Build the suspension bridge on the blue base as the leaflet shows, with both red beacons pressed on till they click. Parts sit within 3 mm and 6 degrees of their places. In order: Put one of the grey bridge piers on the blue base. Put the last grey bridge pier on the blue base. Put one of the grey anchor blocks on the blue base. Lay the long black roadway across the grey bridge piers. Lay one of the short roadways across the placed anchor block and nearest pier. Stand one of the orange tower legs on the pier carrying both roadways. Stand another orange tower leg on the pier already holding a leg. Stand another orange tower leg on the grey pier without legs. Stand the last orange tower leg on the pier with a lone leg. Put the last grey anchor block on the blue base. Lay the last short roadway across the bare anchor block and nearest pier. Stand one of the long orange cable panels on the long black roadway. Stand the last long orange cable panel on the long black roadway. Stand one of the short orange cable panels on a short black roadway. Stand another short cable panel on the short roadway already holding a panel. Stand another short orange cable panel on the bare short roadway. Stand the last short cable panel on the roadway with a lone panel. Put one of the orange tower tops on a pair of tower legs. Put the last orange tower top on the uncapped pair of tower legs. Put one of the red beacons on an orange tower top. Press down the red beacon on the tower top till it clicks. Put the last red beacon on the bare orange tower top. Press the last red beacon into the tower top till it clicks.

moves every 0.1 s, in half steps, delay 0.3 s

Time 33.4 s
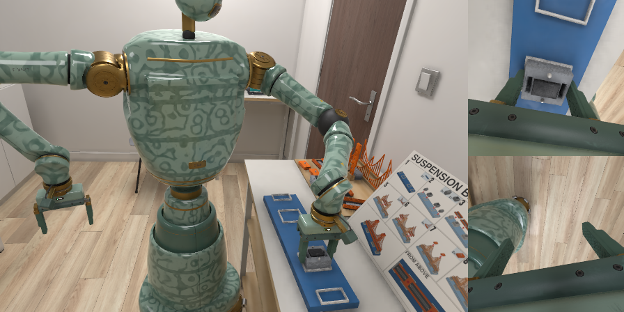C526 R383650419500600500409500459110e342536418 L559641389501600498401500485063e578572458

hold
L500500500
hold
hold
hold
L500500500500500500511
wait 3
L500492502
L500470502
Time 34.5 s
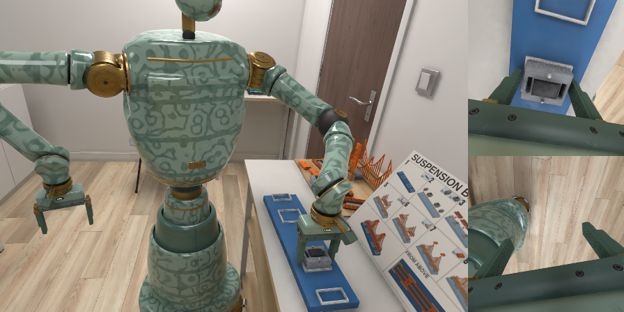C526 R383650419500600500409500459110e342536418 L559641389501600499401500485074e578572458

L502452510
L508448537
L519458568500502500500
L529478593500504500500
L532494608502504500497
L532502614502504502500
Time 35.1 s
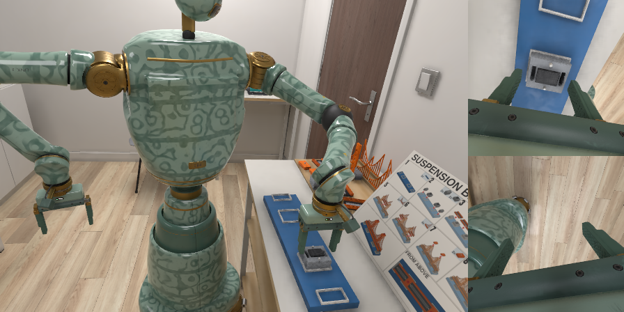C526 R383650419500600500409500459110e342536418 L561631396501600498401501486074e585567465

L533502616502504502500
L533502616502506502500
L533502616
L532502614502504500500
L534502614502504500500
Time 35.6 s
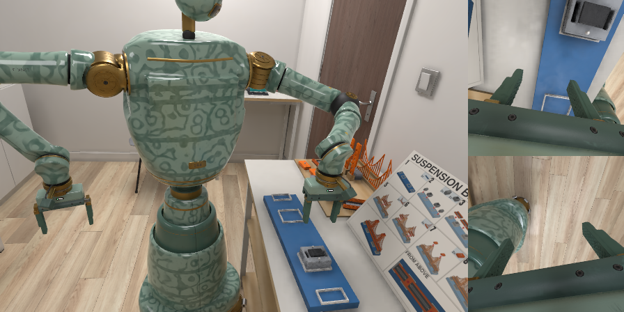C526 R383650419500600500409500459110e342536418 L569631424501600498400500490071e596563491

L535502616502506500500
L532502614
L533500616502504500500
L532500612502504502500
L534502614502506502500
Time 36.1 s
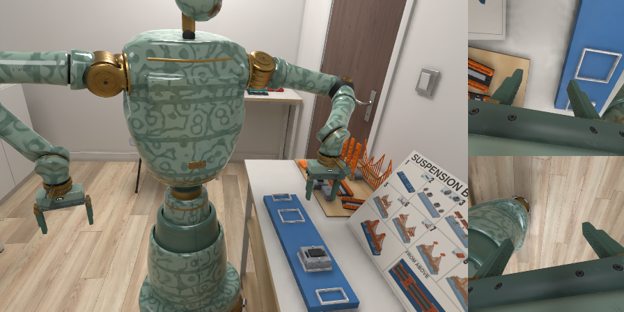C526 R383650419500600500409500459110e342536418 L577631451501600499400501494071e597553520

L532502610
L531502604502504500500
L527506591502504500500e464454556
L518518562
L509524531
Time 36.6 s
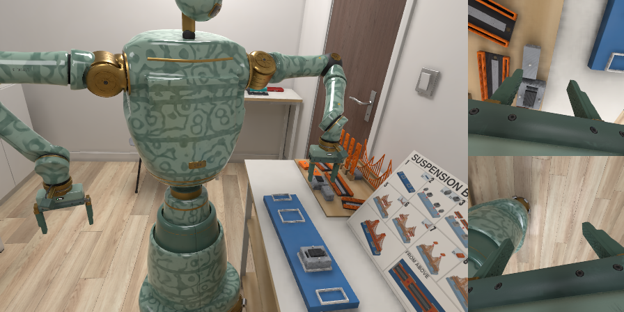C526 R383650419500600500409500459110e342536418 L586632482500600500400500498071e589535542

L504516512
hold
hold
L498520498
L498540498500502500500
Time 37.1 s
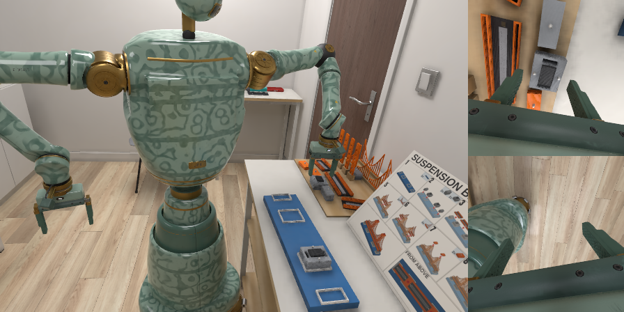C526 R384650419500600500409500459110e342536418 L589636491500600500400500499071e587533546

L498546498
L498536500
L498520500
hold
L500500500
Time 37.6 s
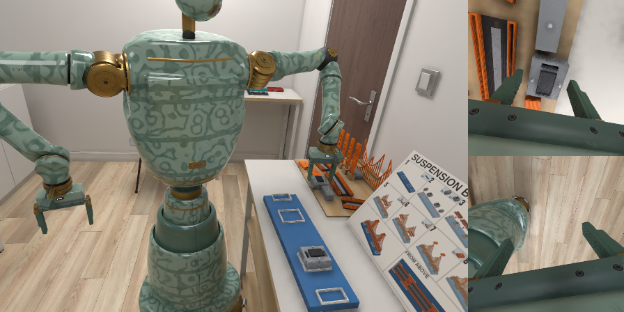C526 R384650419500600500409500459110e342536418 L588643491500600500400500500071e590537542

L500500500500500500480
hold
hold
hold
L500494500500500500497
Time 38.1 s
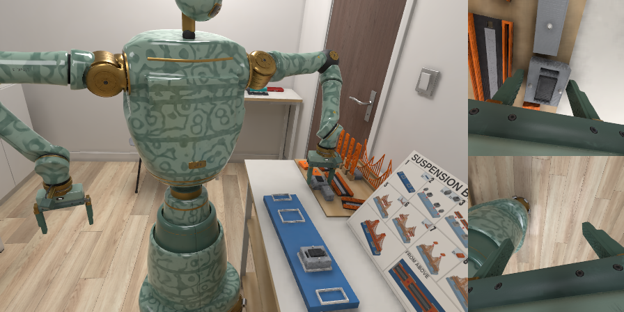C526 R383650419500600500409500459110e342536418 L588645491500600500400500500053e590538541

L500474500
L500454500
L500446502
L500452500
L500470500
hold
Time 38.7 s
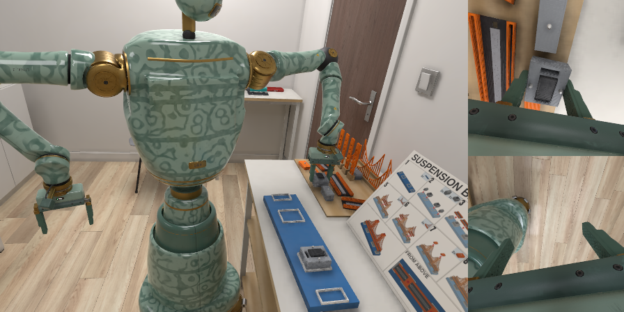C526 R383650419500600500409500459110e342536418 L588637491500600500400500500053e587534545

hold
hold
L487500482500514500500
L473498460500530500500
L457498434500548500500
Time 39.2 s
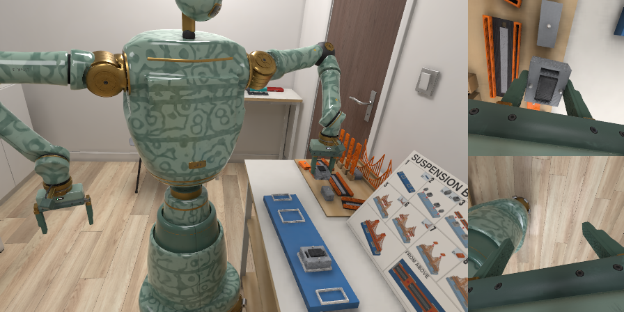C526 R383650419500600500409500459110e342536418 L588633491500600500400500500053e586532546

L446500417500560500500
L439500409500568500500
L438500405500570500500
L436500405498570500500
L436500405498570500500e519568402
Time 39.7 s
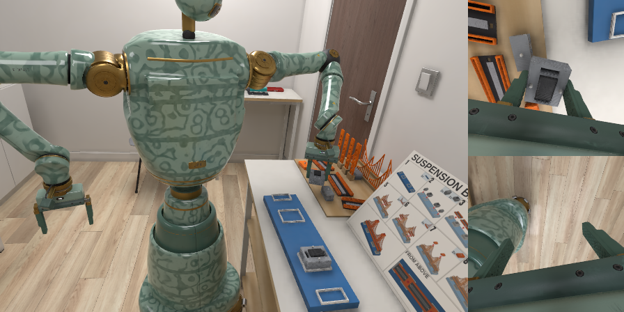C526 R383650419500600500409500459110e342536418 L579633476500600500407500537053e593543534

L436498405500570500500
L438498405500570500500
L439500409500568500500
L447502419498560500500
L461514444498544500500
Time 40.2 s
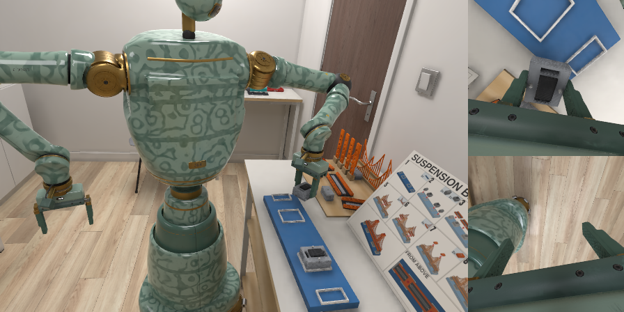C526 R383650419500600500409500459110e342536418 L562633451501600500448500585053e598560508

L479524469500524500500
L492520489
L498506498498502500500
hold
hold
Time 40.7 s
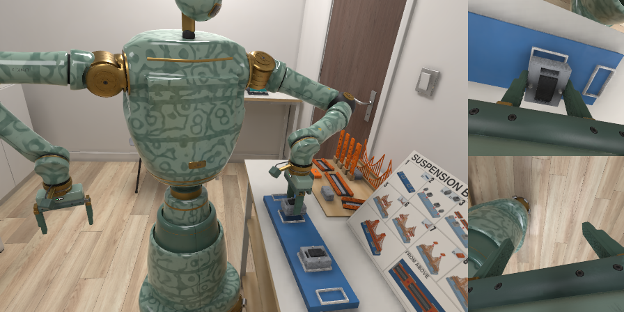C526 R383650419500600500409500459110e342536418 L552637436501600500485500599053e595568492

hold
L500500500
L500504502
L498508502
L498508502500498500500
L498506500
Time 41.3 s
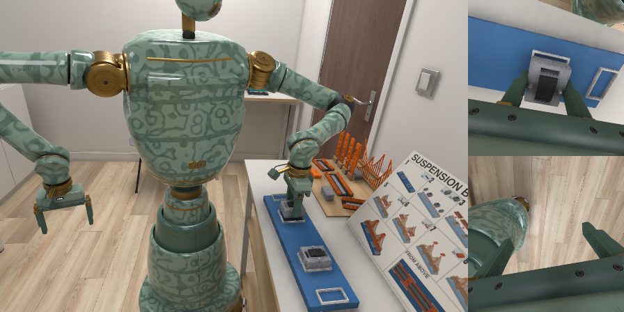C526 R383650419500600500409500459110e342536418 L552637436501600499486501599053e595568493

L500506500
L500506500
L500506502
L500508502
L500508500
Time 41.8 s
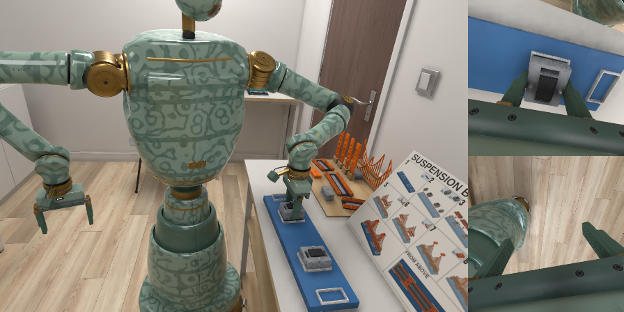C526 R383650419500600500409500459110e342536418 L552639436501600499485501599053e594569493

L500508500
hold
L500500500
hold
hold
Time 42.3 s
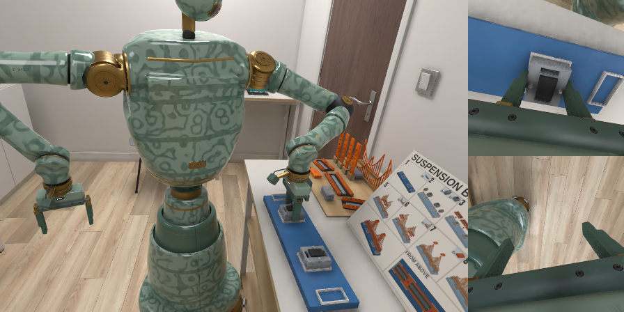C526 R383650419500600500409500459110e342536418 L552641436501600499485501599053e594570493

hold
hold
hold
L500500500500500500511
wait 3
L500498502
L500484502
L500462502
L514450514500502500500
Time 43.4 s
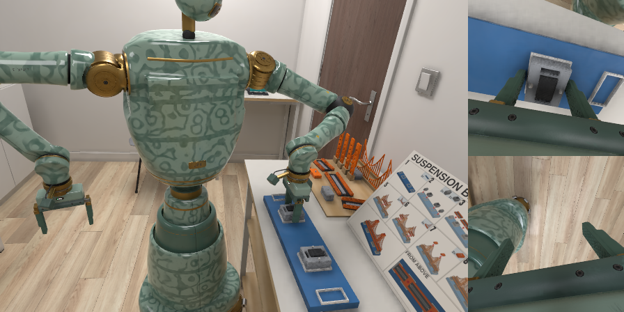C526 R383650419500600500409500459110e342536418 L552641436501600499485501599064e594570493

L535450531
L557468552500504500500
L572488568500506500500
L581500576500506502500
L583502576500506502512
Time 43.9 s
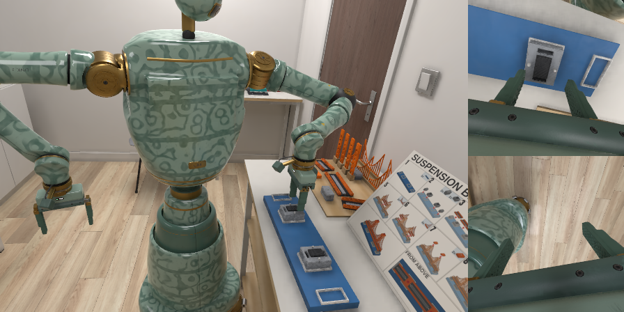C526 R383650419500600500409500459110e342536418 L559631442501600499486501599064e597562502

L583502576500506500500
L583504576502506500500
L578504572502506500500
L571504566500506500500
L553512550
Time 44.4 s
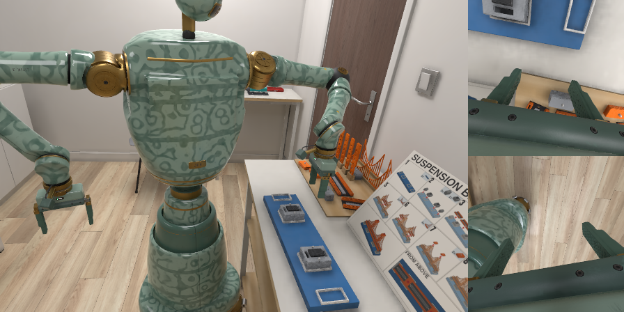C526 R383650419500600500409500459110e342536418 L582632463500600499492501600076e596548527

L531522529
L514522510
L502512502502502500500
hold
hold
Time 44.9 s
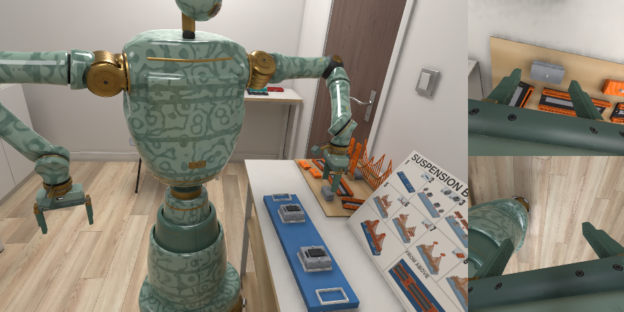C526 R383650419500600500409500459110e342536418 L592636472499600499494501600076e593542534

L498518502500498498500
L498538502500496498500
L498544502
L498536500
L498520500
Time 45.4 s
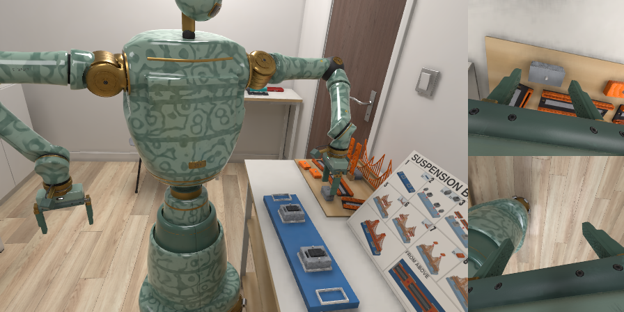C526 R383650419500600500409500459110e342536418 L591640473500600500494500600076e594544533

hold
hold
L500500500500500500479
hold
hold
hold
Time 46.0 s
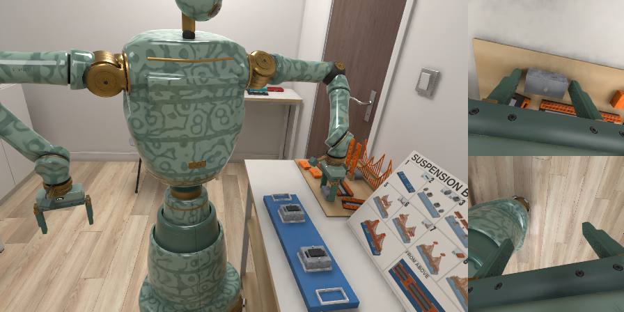C526 R383650419500600500409500459110e342536418 L591645473500600500494500600076e595547531

L500494500
L500474500500500500497
L500452500
L500446500
L500452502
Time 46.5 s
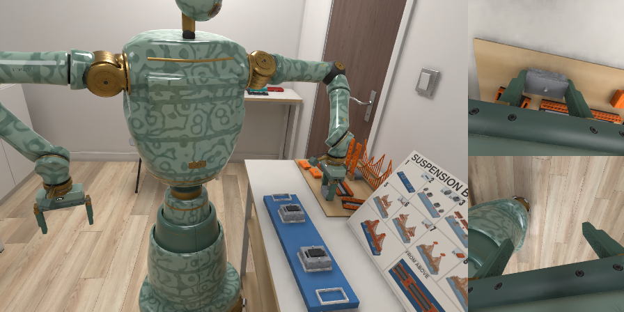C526 R383650419500600500409500459110e342536418 L591643472500600500493500600057e594546532

L500472500
hold
L498500500
hold
L498500500500502500500
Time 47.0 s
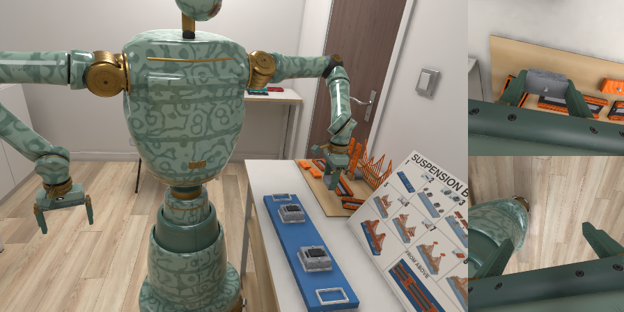C526 R383650419500600500409500459110e342536418 L591633472500600500494500600057e593541535

L489498498500512500500
L475498494500526500500
L458498491498540498500
L445498487498552498500
L439500485500560500500
L435500484500564500500
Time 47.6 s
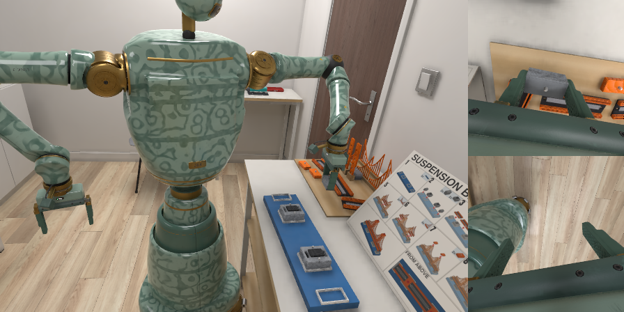C526 R383650419500600500409500459110e342536418 L588633472501600500506500600057e593542534

L435500484500564500500
L435498484500562500500
L435498486500562500500
L433498484500564500500
L435500484498564500500e508530460
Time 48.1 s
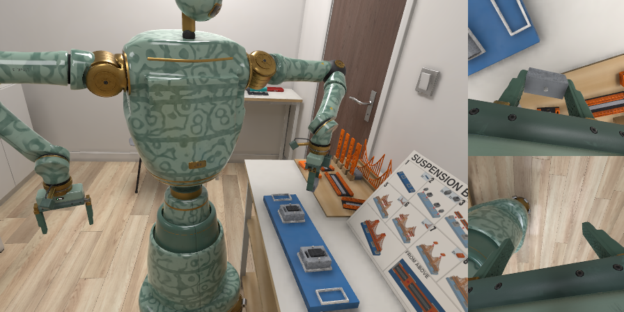C526 R383650419500600500409500459110e342536418 L570633467501600499562500579057e595548529

L437500484498562500500e505534457
L442498481500558500500e505536453
L450502482500552500500e501536453
L464514490500536500500
L476524502500520500500
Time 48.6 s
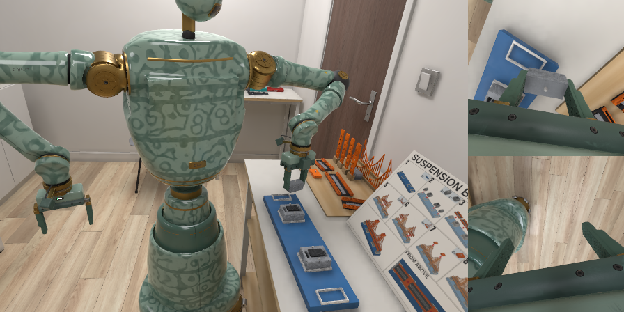C526 R383650419500600500409500459110e342536418 L555633464501600497593500538057e597557518

L487520506
hold
hold
hold
L500500500
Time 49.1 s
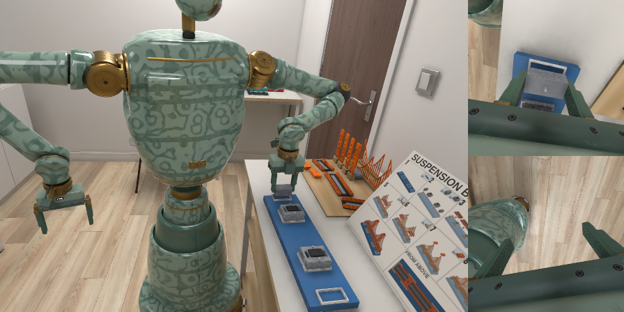C526 R383650419500600500409500459110e342536418 L548637462501600497599500515057e597562513

L500506502
L500510502502502500500
L500510502
L502508500500500500500
L500508500
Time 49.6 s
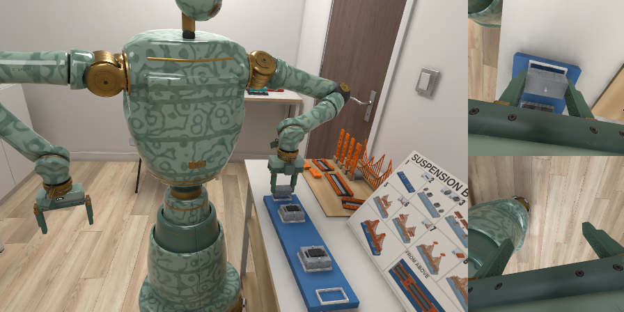C526 R383650419500600500409500459110e342536418 L548638462500600498599500515057e596563513

L500506502
L500506500
L500508500
L500508500
L500506500
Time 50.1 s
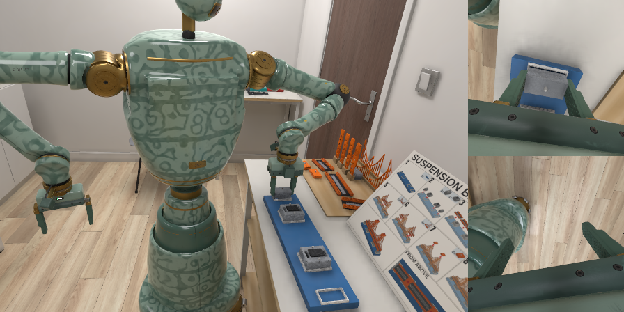C526 R383650419500600500409500459110e342536418 L548640462501600498599500515057e596564513

hold
L500502500
hold
hold
L500500500
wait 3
L500500500500500500519
hold
hold
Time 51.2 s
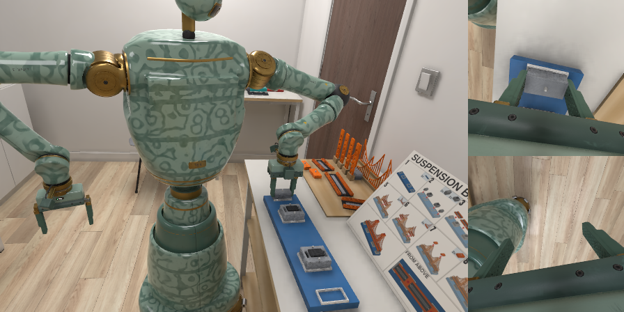C526 R383650419500600500409500459110e342536418 L548641462500600498599500515057e596564513

hold
L502490498
L505468493
L515450492500492500500
L532450497500472500500
L544464509500452500500
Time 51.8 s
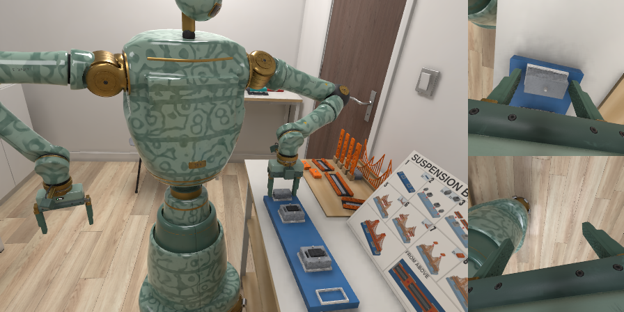C526 R383650419500600500409500459110e342536418 L548640462501600498599500515076e596563513

L545484525500440500500
L543500538500434500500
L538506545500430500500
L538506545500428500500
L541504538500430500500
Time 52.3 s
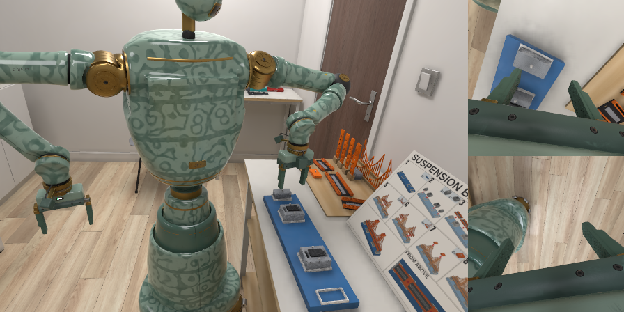C526 R383650419500600500409500459110e342536418 L557631464501600498587500549076e597553523

L546504533500430500500
L549504531500430500500
L549506531502430500500
L549506531502430500500
L547504529500432500500
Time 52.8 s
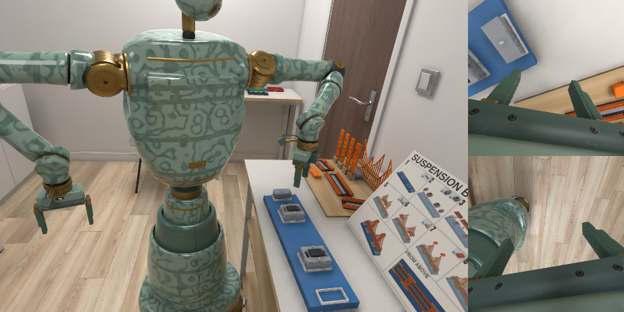C526 R383650419500600500409500459110e342536418 L569633475501600499534501594076e593543534

L547504529500432500500
L549504531500430500500e486480527
L549504531500430500500e486486525
L549504529500430500500
L549506529500430500500
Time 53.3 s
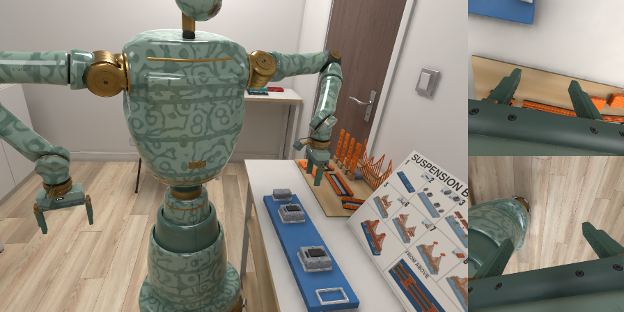C526 R383650419500600500409500459110e342536418 L581634482501600500478500598076e590536541

L549506529500432500500
L549504531500430500500
L547504531500430500500
L549504531500430500500
L547504529500432498500
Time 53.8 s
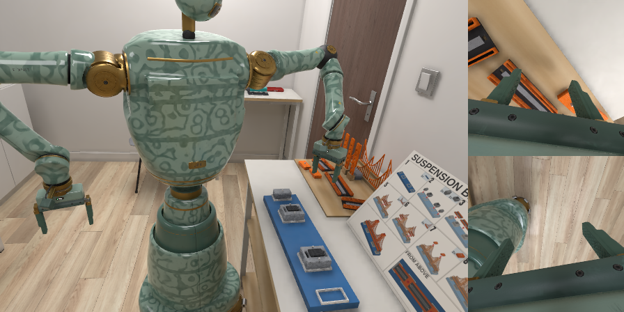C526 R383650419500600500409500459110e342536418 L594636490500600500424500565076e588533544

L545504527500436498500e494500511
L538510522500446500500e499506504
L527520514498464500500
L513526508500480500500
L505516503
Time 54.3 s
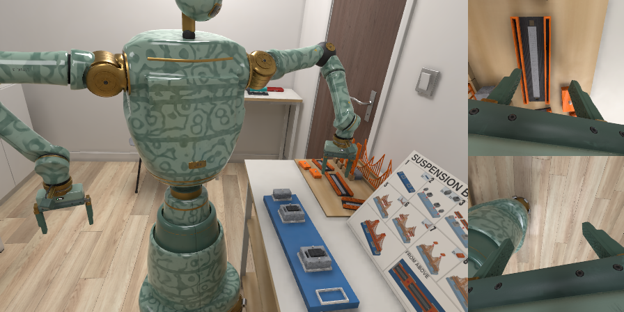C526 R383650419500600500409500459110e342536418 L606637497500600500400500510076e587532546

L500504502
hold
hold
L502512498
L502526498
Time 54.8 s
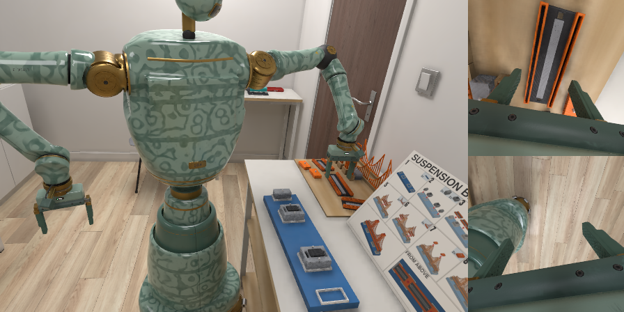C526 R383650419500600500409500459110e342536418 L609641498500600500400500496076e588534544

L502530500
L500524500
L500514500
hold
hold
